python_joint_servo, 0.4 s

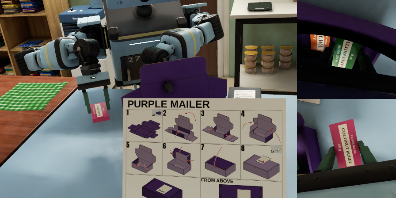R joints 128 52 -77 110 77 -89 53, 581 -252 129, 41 2 -91, 7 -100 1, 55. L joints 139 -3 -102 57 107 -87 59, 601 -38 79, 0 0 -100, 1 -100 0, 54. Torso joints 252. Base. Camera 1641 -196 695, -88 10 -47, 17 98 -10
right.servo_j([2.242, 0.906, -1.341, 1.921, 1.338, -1.561, 0.919])
right.gripper.move(0.055)
left.servo_j([2.430, -0.047, -1.779, 1.000, 1.875, -1.515, 1.029])
left.gripper.move(0.054)
torso.move(0.252)
base.move(0.000, 0.000, 0.000)

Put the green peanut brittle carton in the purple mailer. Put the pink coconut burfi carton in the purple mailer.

right.servo_j([2.246, 0.901, -1.339, 1.950, 1.334, -1.596, 1.013])
right.gripper.move(0.046)
left.servo_j([2.332, -0.041, -1.804, 1.022, 1.802, -1.435, 1.047])
left.gripper.move(0.045)
